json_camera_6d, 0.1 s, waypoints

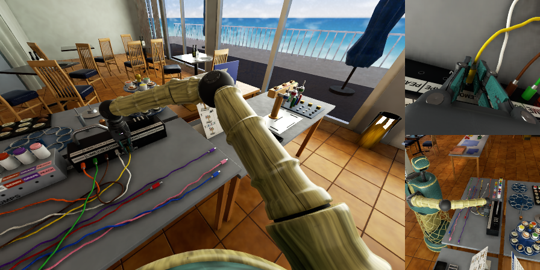R -400 72 787, 1 79 61, -80 37 -47, 16. Base. Camera 1428, 0 -78 -62
{"arm": {"position": [-0.400, 0.072, 0.787], "rotation": [0.602, 0.488, -0.632, -0.798, 0.374, -0.472], "gripper": 0.016}, "base": [0.000, 0.000, 0.000]}

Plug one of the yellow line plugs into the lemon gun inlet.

{"arm": {"position": [-0.401, 0.071, 0.789], "rotation": [0.600, 0.492, -0.630, -0.800, 0.369, -0.473], "gripper": 0.000}, "base": [0.000, 0.000, -0.001]}
